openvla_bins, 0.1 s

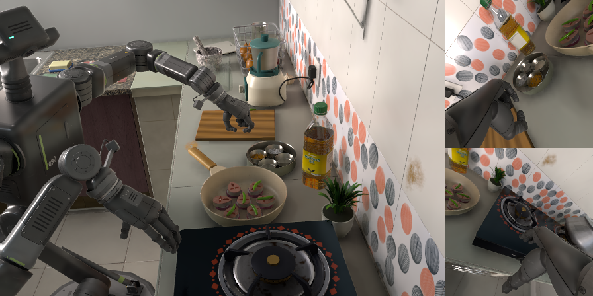R -154 189 919, 7 84 54, 98 6 -20, 96, tips 15 -12 123, 21 106 124, 4 106 125, -13 107 122, -28 104 102. L 62 -54 1482, 18 77 62, -92 -8 37, 10, tips 18 -29 106, 18 -64 107, 6 -43 74, -10 -40 66, -21 -39 59. Base. Camera 1631, -7 -84 -54

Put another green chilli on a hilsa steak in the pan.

128 128 128 128 128 128 255 128 128 128 128 128 128 128 128 128 128 128 128 128 128 128 125 118 144 127 123 128 26 128 128 128 128 128 128 128 128 128 128 128 128 128 128 128 128 128 128
